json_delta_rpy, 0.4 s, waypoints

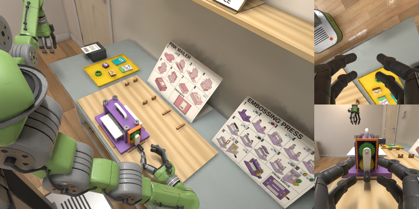R 416 -178 93, 1 100 0, 100 0 3, 37, tips 18 -27 147, 18 27 147, -18 26 147, -18 -26 147. L 301 554 249, 0 -1 -100, 50 87 -1, 34, tips 19 25 147, 18 -25 147, -18 -25 147, -18 25 146. Base. Camera 120 -494 895, 47 48 -74, 78 -62 9

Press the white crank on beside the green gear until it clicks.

{"right": {"position": {"x": 6.6, "y": -19.1, "z": 12.5}, "rotation": {"roll": -7.6, "pitch": 0.3, "yaw": -2.5}, "grip": 0.46, "thumb": {"thumb_x": 0.0, "thumb_y": -11.5, "thumb_z": 0.0}, "index": {"index_x": 0.0, "index_y": 11.4, "index_z": 0.0}, "middle": {"middle_x": 0.0, "middle_y": 11.4, "middle_z": 0.0}, "ring": {"ring_x": 0.0, "ring_y": -11.4, "ring_z": 0.0}}, "left": {"position": {"x": 0.4, "y": -0.1, "z": 0.0}, "index": {"index_x": 0.0, "index_y": 0.1, "index_z": 0.1}, "middle": {"middle_x": 0.0, "middle_y": -0.1, "middle_z": -0.1}, "ring": {"ring_x": 0.0, "ring_y": 0.1, "ring_z": -0.1}}, "base": {"forward": -0.1, "left": -0.1, "turn_left": 0.0}}
